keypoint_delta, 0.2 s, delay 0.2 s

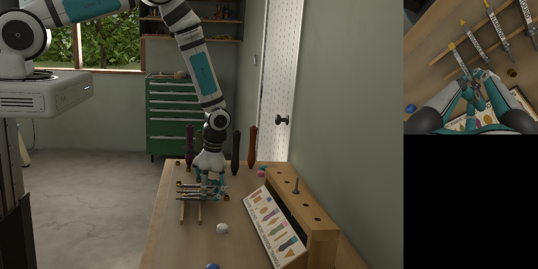R 27 490 1039, -11 99 2, 99 11 2, 54, tips 0 28 100, 10 -2 148, 23 31 146, -23 31 146, -11 -3 149. Base. Camera 1418, 1 27 96, 100 -3 0

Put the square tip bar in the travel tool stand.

R522445532615519519605449531t500500500i487502493m500501501r500501501l512500494
